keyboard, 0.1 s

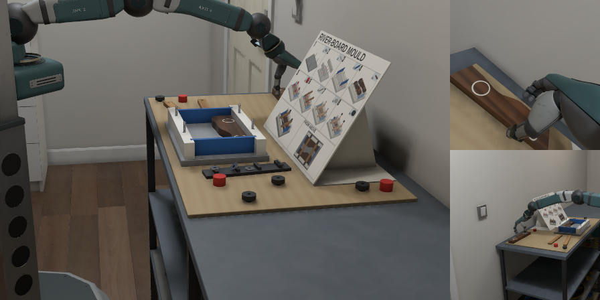R 212 486 1910, 0 100 0, 99 0 15, 67, tips 15 6 125, 21 88 125, 4 87 125. Base. Camera 1405, 1 34 94, 100 -2 0

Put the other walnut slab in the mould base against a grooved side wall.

> f6 x1
